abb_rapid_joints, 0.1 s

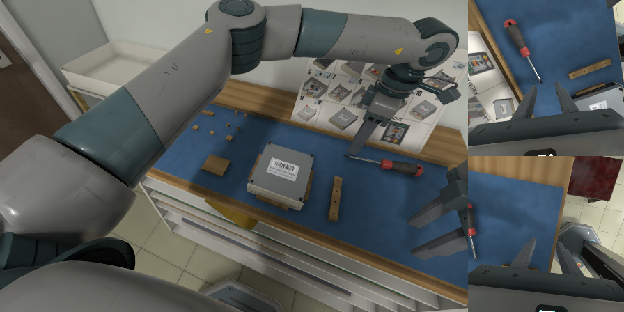R joints 112 57 -106 141 -80 83 -8, 396 -256 94, -1 0 -100, -100 0 1, 55. L joints 99 -3 -95 72 -81 88 -30, 618 -132 95, 0 1 -100, -97 24 0, 48. Torso joints 589. Camera 126 28 510, 59 25 -77, 39 -92 0
T_ROB_R: MoveAbsJ [111.6,57.0,-105.6,141.0,-80.1,82.7,-8.4], vmax, fine, tool0;
T_ROB_R: g_MoveTo 54.8;
T_ROB_L: MoveAbsJ [98.6,-3.3,-95.1,71.8,-80.6,87.9,-29.5], vmax, fine, tool0;
T_ROB_L: g_MoveTo 48.0;
Set_torso [589.3];

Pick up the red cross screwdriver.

T_ROB_L: MoveAbsJ [98.1,-14.7,-95.4,54.5,-80.3,88.6,-24.6], vmax, fine, tool0;
